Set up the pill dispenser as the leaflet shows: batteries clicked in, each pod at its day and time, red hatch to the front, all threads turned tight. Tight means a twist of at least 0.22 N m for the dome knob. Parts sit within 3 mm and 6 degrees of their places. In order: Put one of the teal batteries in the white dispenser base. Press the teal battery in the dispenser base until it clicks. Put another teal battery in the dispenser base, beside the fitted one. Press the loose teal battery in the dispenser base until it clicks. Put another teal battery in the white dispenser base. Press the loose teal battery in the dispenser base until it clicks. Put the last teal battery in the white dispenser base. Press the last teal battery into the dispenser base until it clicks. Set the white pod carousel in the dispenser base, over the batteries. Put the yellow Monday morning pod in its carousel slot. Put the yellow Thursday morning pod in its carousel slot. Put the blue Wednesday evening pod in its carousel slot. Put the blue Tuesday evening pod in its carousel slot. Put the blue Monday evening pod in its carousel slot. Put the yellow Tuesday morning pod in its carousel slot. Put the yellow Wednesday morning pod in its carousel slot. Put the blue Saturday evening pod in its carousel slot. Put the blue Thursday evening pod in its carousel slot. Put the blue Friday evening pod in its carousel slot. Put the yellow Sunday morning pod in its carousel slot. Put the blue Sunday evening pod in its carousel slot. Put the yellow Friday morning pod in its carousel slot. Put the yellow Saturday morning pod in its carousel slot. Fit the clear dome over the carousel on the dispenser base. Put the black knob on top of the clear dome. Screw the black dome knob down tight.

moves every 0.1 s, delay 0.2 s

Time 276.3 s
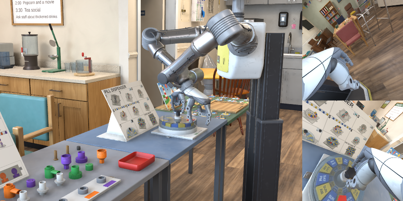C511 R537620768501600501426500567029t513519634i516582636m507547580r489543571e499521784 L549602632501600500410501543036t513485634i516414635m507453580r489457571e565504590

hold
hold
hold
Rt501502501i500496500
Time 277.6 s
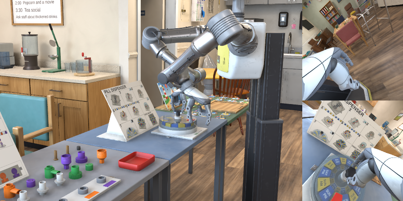C511 R537620768500600500418500558018t515527634i516575636m507547579r489543570e499520780 L549602632501600500410500543036t513485634i516414635m507453580r489457571e565504590

R500500501500555500500t503529490m500500497r500500497
R500500501499555500500t503529490m500500497r500500497
R501500501499555500500t503529491m500500497r500501497
R502500502499555500500t503529491m500500497r500501497e506511546
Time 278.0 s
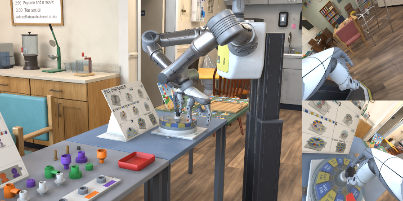C511 R537620768500600501475499597017t515527634i518574636m507547575r489544566e499526794 L549602632501600500410500543036t513485634i516414635m507453580r489457571e565504590

R502500502499555500500t503529491m500500497r500501497
R502500501499555500500t503529491m500500497r500501498
R502500501499555500500t503529491m500501497
R502500501499555500500t503529491r500502499
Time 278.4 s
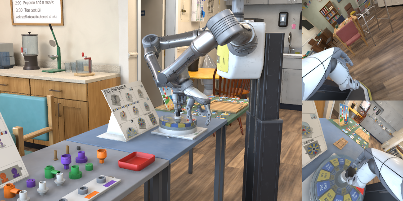C511 R537620768500600501561500579017t515527634i517574636m507547570r489545562e503533818 L549602632501600500410500543036t513485634i516414635m507453580r489457571e565504590

R502500501499555500500t503529491m500501499
R502500501499555500500t503529491e526503553
R502500501499555500500t503529491
R502500500499555500500t503529491m500501500
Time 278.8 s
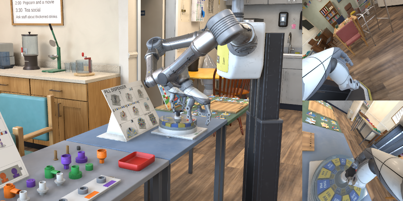C511 R538620768500600501598500519018t515527634i517574636m507548568r489547560e509535835 L549602632501600500410500543036t513485634i516414635m507453580r489457571e565504590

R502500501499555500500t503529490
R502500501498555501500t503529490
R501500500498553501500t503529490
R501500500499549501500t503529491
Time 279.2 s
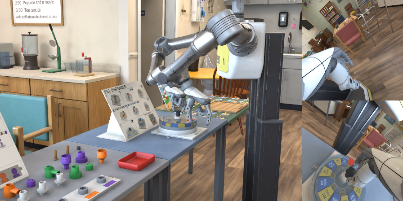C511 R538620768501600502582500442018t515526634i516573635m507549568r489547560e522535855 L549602632501600500410500543036t513485634i516414635m507453580r489457571e565504590

R502500500499544500500t503529491e520494519
R502500500499539500500t503529491e524508519
R501500500499526501500t503529491
R501500500499511501500t503529491
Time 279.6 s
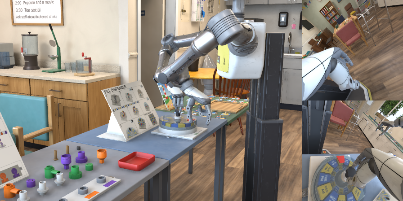C511 R538620768501600501522501402019t515526634i516573635m507549568r489547560e533531867 L549602632501600500410500543036t513485634i516414635m507453580r489457571e565504590

R501500500500502501500t503529491
Rt503529491
Rt503529491
Rt502526492i504474491
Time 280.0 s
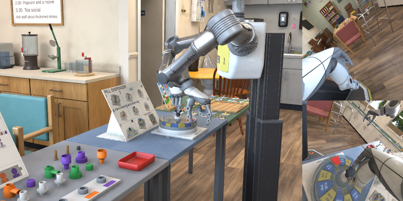C511 R538620768500600500498500400018t515527634i516574635m507549568r489547560e538534870 L549602632501600500410501543036t513485634i516414635m507453580r489457571e565504590

Rt501512497i502488497
R501499500t500499500i500500501
R501498500i500501500
hold
Rt500500499i500500499
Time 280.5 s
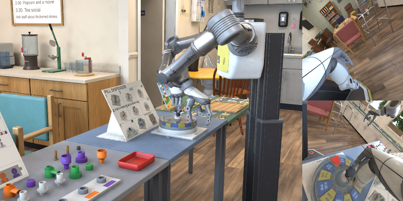C511 R538620768500600500499500400021t514524634i516575636m507549568r489547560e538534870 L549602632501600500410501543036t513485634i516414635m507453580r489457571e565504590

Rt500499500i500501500
R502500500500489500500t499495500i500505500m500499502r500499502
R502501501500475500500t499493500i500508500m500499506r500498505
R500501501500462500500t499495500i500506500r500497507
R500500501500453500500t500499500i500502500m500500507r500498507
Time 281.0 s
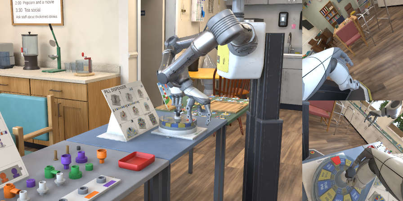C511 R538620768500600500510500401026t514522634i516579636m507548569r489546561e535532868 L549602632501600500410501543036t513485634i516414635m507453580r489457571e565504590

R501500500500448500500m499500506r500499506
R501500500500446499500m499499505
R501499500500445499500m500499503
R501499500501445500500r500500501
